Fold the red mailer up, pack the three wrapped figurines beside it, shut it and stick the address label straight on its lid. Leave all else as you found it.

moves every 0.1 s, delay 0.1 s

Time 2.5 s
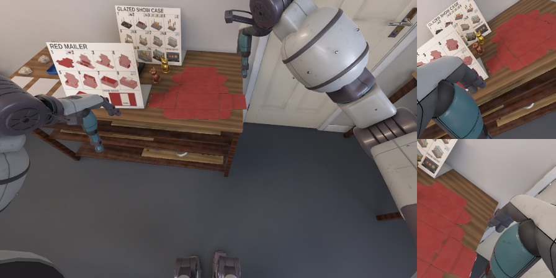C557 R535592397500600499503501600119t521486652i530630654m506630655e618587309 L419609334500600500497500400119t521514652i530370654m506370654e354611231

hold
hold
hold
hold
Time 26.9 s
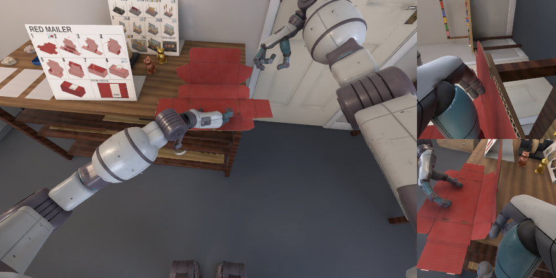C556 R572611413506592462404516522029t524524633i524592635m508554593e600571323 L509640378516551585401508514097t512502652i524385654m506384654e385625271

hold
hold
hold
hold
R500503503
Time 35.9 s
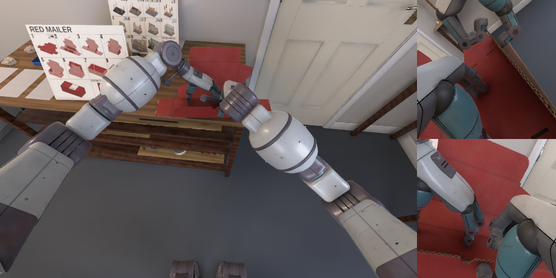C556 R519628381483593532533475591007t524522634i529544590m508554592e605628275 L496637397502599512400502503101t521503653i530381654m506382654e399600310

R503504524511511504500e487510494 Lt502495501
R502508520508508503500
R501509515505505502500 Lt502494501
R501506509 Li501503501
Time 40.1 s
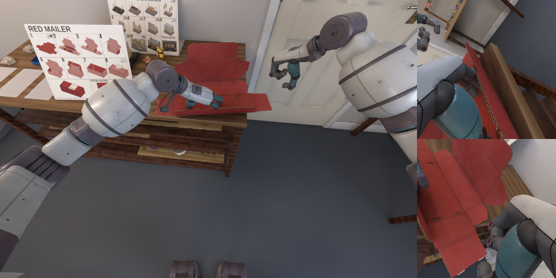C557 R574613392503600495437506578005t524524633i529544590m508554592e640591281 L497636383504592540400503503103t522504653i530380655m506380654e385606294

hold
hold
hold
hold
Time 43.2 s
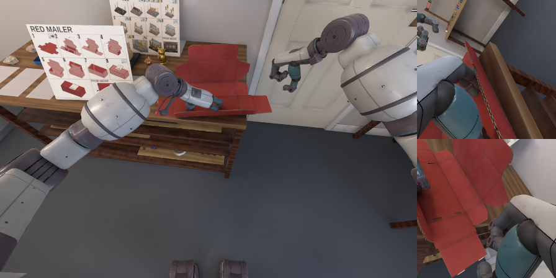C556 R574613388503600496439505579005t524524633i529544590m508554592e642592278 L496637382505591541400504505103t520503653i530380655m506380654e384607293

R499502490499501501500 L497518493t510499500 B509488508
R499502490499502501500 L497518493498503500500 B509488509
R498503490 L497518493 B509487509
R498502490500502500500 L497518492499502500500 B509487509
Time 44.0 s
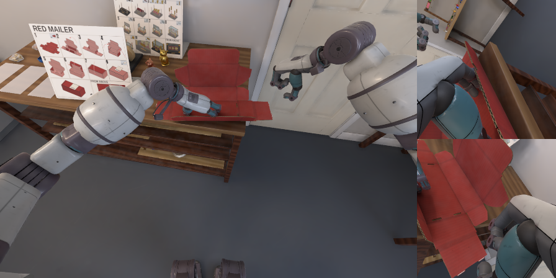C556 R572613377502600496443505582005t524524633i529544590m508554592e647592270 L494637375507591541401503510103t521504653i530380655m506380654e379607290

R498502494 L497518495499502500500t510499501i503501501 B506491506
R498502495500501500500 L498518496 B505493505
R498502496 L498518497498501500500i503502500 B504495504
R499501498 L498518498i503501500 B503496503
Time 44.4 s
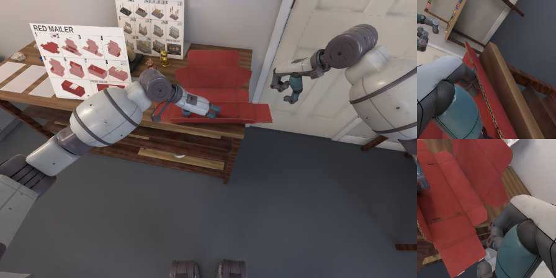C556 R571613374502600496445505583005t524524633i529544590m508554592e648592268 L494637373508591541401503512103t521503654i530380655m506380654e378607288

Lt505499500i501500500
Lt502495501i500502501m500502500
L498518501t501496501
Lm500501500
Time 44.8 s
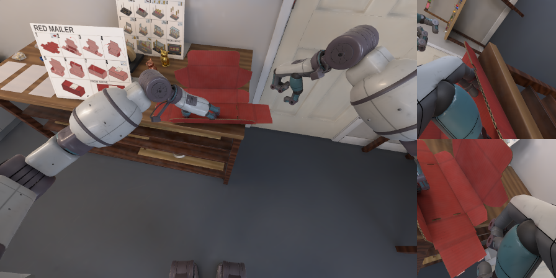C556 R571613374502600496445505583005t524524633i529544590m508554592e648592268 L493637372508591541401503512102t519503653i528380655m506381654e378607288

hold
Lt503498500
Lt503497500
Lt503496500
L499516503t503497501m500501500
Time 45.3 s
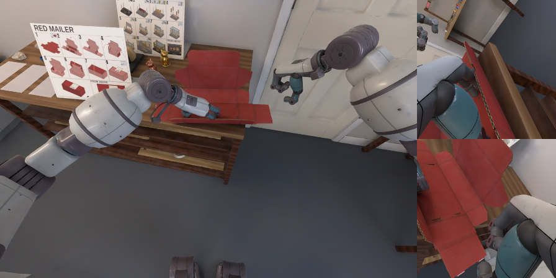C556 R571613374502600496445505583005t524524633i529544590m508554592e648592268 L493637372508591540401504512102t518502653i528379655m506382654e378607288

Lt504498501i502502500
Lt504499501
R500503506499498500500t500511499i501521536 Lt504500500i502501500m500499500
R500506513498495500500t500508501i498537544
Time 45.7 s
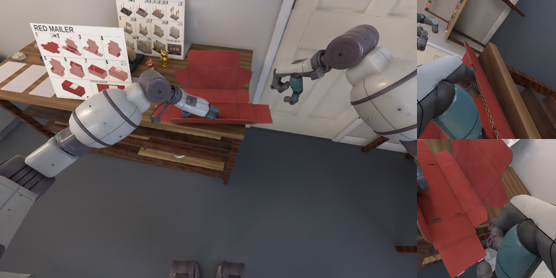C556 R571613374502600496444505582004t524525633i530546598m508554592e648592269 L493638372508591541401504512101t518503653i528379654m506382654e378607288

R500510525497490501500t500504500i497538534
R500514537496484501500t500495500i496530512 Lt504500501
R500516547495479502500t500492499i496517503 Li502500501
R500518552494477502500t500494500i497510502
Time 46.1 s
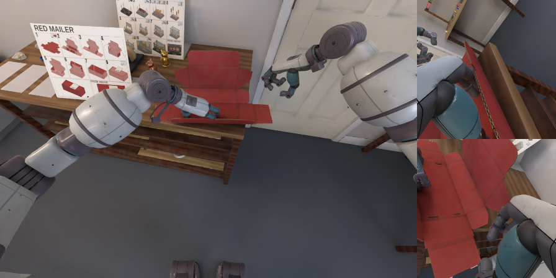C556 R571617388502600491426508567024t524527633i526588634m508554593e639593282 L493638372508591541401504512102t518503653i528379654m506381654e378607288

R500519552494477501500 Lt504501500
R499518549495478501500 Lt504499500i502501500m500501500
R497517545496479501500 Lt504497500i502503500
R490518538495479501500 Lt504497501
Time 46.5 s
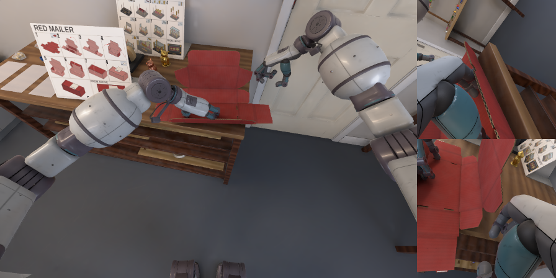C556 R571624408503599483408509538029t524524633i524592635m508554592e619588305 L493638372508591540401504512102t518503653i528379654m506382654e378607288

R481519531495479500500 Lt504498501i502502501
R468520521496479500500 Lt504499501i502501501
R459519511496479500500
R458518505496483500500 Lt504500500m500499500
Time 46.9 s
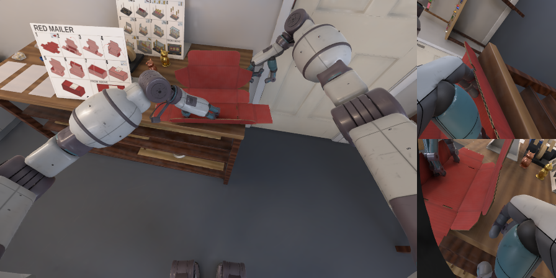C556 R559631417507597478401508506029t524524633i524593635m508554592e595579323 L493637372508591540401504512101t517502653i528379655m506382654e378607288

R460514503497488500500
R465512502499494499500
R468509502500498499500
R472507502
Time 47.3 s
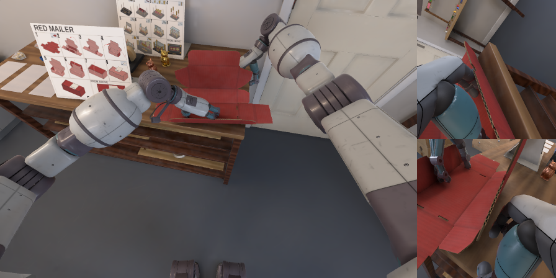C556 R543636417510597476401509495029t524524633i524593635m508554592e581577328 L493638372509591540401504512102t517503653i527379655m506381654e378607288

R475506502 Lt504501501i502500500
R482505502
R488504502
R495503502 Lt504500500
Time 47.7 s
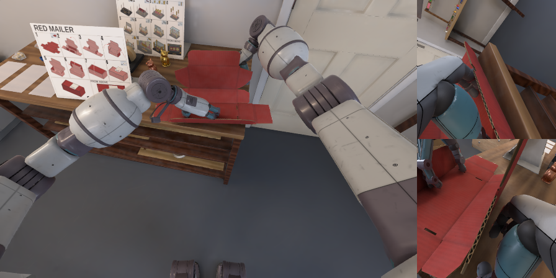C556 R534637417510597477401509495029t524524633i524593635m508554592e576578328 L493638372508591540401504512101t517502654i527380655m506381654e378607288

R499503502 Lt504498500i502502500m500501500
Lt504496500i502503500
Lt504497501i502503501
Lt504498501i502502501
Lt504499501
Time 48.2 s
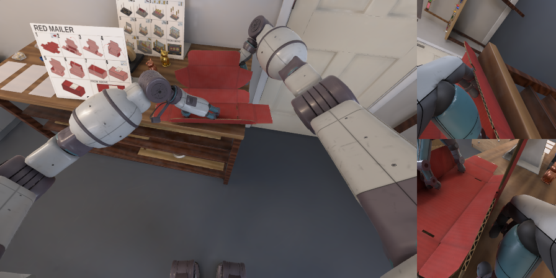C556 R534637417510597477401509495029t524524633i524593635m508554592e576578328 L493638372508591540401504512101t517502653i527379654m506382654e378607288

R500504502 Li502501500
R500505503 Lt504500500m500499500
Lt504501500
hold
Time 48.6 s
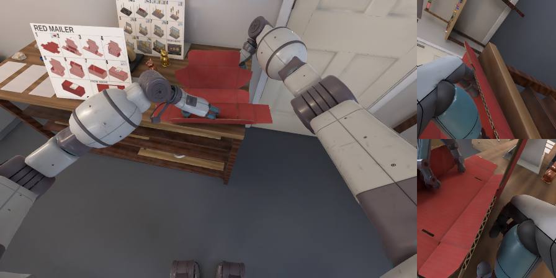C556 R534637417509597477401508495029t524524633i524593635m508554592e576578328 L493638372508591540401504512102t517503653i527379654m506382654e378607288

Li502500501
hold
R499502500
R497503497
R496503494499500500500e510506496
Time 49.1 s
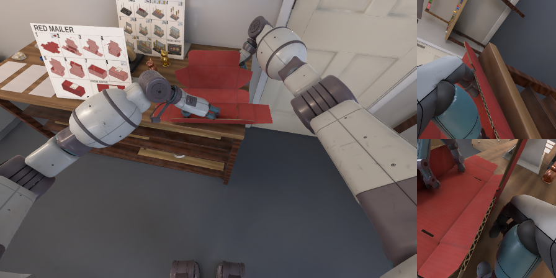C556 R534637417510597477401509495029t524524633i524593635m508554592e577580328 L493638372509591540401504512102t517503653i527379655m506381654e378607288

R495502490
R495499488498500500500
R497496488497500501500
R498494488497500501500
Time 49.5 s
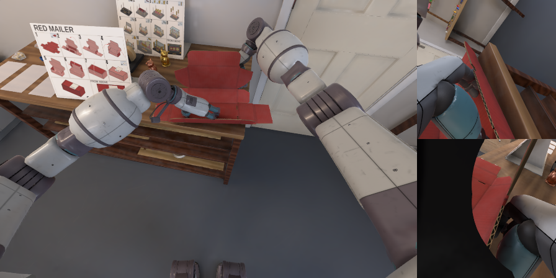C556 R532636411510596475401509495029t524524633i524592635m508554592e582583325 L493637372509591540401504512102t517503653i527380655m506381654e378607288

R499494487497500500500
R499495486497499500500i500500501
R499496484
R499497484501499500500
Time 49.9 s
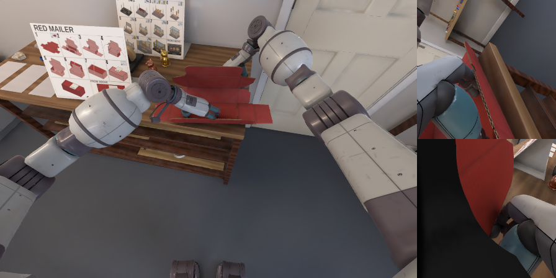C556 R531632405509596472400508495029t524524633i524592635m508554592e588587321 L493637372509591540401504512102t517503653i527380655m506381654e378607288

R500497484504500500500
R500499483505500500500
R500501482506499499500
R499503481506499500500
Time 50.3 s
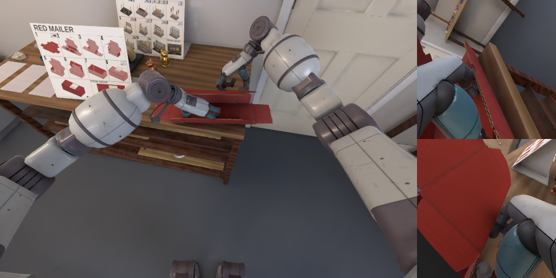C556 R531630398509597478400509496029t524524633i524593636m508554592e597593314 L493637372509591540401504512102t517503653i527380655m506381654e377607288

R499505481506499500500
R499506483506499500500i500500499
R499506486505499500500
R498506491i500503500
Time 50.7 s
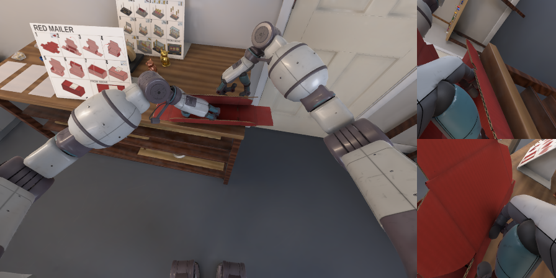C556 R531631390510599488401510497028t524524633i525590634m508554592e605599307 L493637372510590542401505512101t516501653i529378655m506381654e377607287

R499505496
Ri499504501
R499504499500498500500i499505501
hold
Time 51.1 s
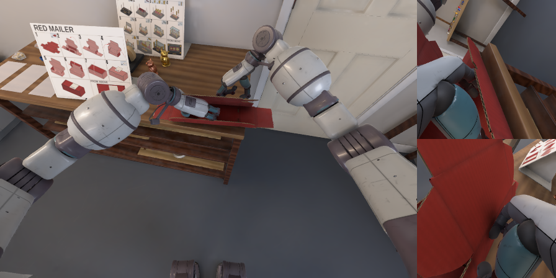C556 R531632389510599490401510497028t524524633i525590634m508554592e606599306 L493638372510590543401505512101t515501653i529378655m506381654e377607286

R498504500i499505502
R499503500499499500500i499505502
R500502501497501500500e501497501
R502502504495503500500i499505502
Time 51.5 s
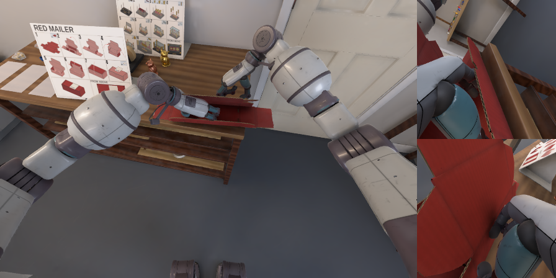C556 R531631389510599488400509498029t524524633i524592635m508554592e606599307 L493638372510590542401505512101t515501653i529378655m506381654e377607286

R503501508493504500500
R504500513492504500500
R504501519490504500500
R504503522489503500500i500501500
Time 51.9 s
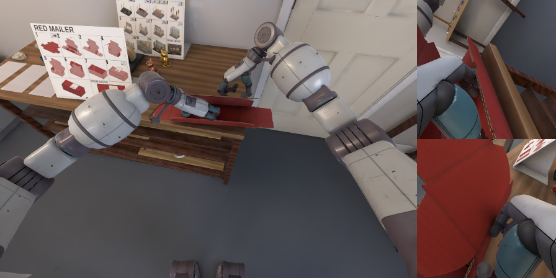C556 R533630393508597476400509503031t524524633i524596636m508554592e601595311 L493638372509591541401505513102t515502653i528378655m506381654e377607288

R505505522490503500500i500499499
R509505520491504499500i501498499
R517504515493505499500
R525503511496505499500i501497500
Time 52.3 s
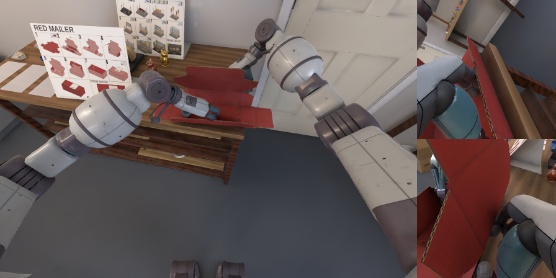C556 R537631400506593462401510508030t524524633i524595635m508554592e594590318 L494638372509591540401504513102t515502653i528377654m506381654e378607288

R532503507499504498500i500498500
R537501504501505497500
R541498500502507497500
R545496497504510496500e539501481
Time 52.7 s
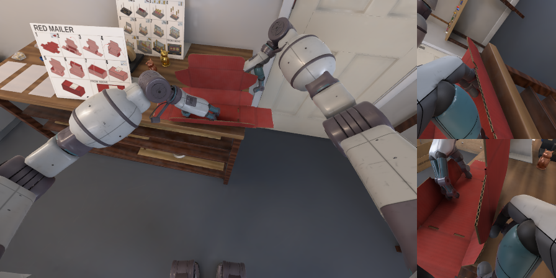C556 R553631401506592462402513516029t524524633i524593635m508554592e603589314 L494638372509591540401504513102t515502653i528377654m506381654e378607288

R547494495505512496500e545501474
R546491493505515497500
R538491490503518500500
R528490489500520504500
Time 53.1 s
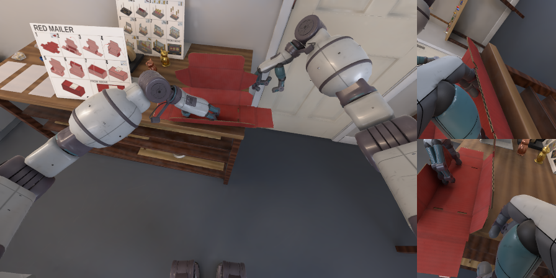C556 R571626397502595468409515539029t524524633i524593635m508554592e621590302 L493638372509591540401504513102t515502653i528377654m506381654e377607288

R517490487498523509500
R510489486496525513500
R507490485495525515500
R505490485495525516500
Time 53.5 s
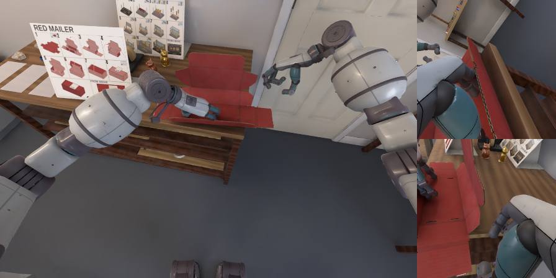C556 R576620390475591468427504568029t524524633i524593635m508554592e633596286 L493638372509591540401504513102t515502653i528377654m506381654e378607288

R502491485495525516500e523514456
R498492485495525515500
R489494485495525515500
R480498485495525516500
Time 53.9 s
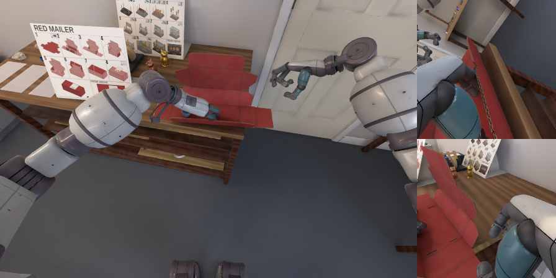C556 R573615383445581478458496591029t524524633i524593635m508554592e642602267 L493638372509591540401504513102t515502653i528377655m506381654e377607288

R472500486495525516500
R469501486496525515500
R468502487496524514500
R471502488496521513500
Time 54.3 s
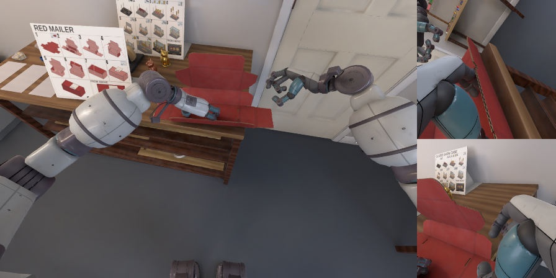C556 R560614377425566498495497600029t524524633i524593635m508554593e644610250 L493638372509591540401504513102t515502653i528377654m506381654e378607288

R478501492497515510500
R486501496498510506500
R494502500499505503500
R498502502
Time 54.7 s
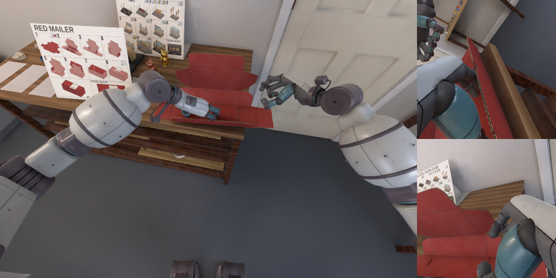C556 R553613374419558509511500599029t524524633i524593635m508554592e641615243 L494638372509591540401504513102t515502653i528377654m506381654e378607288

hold
hold
Ri500501500
Rt500493508i499512504m500503509
Rt500474515i500534505m498521532
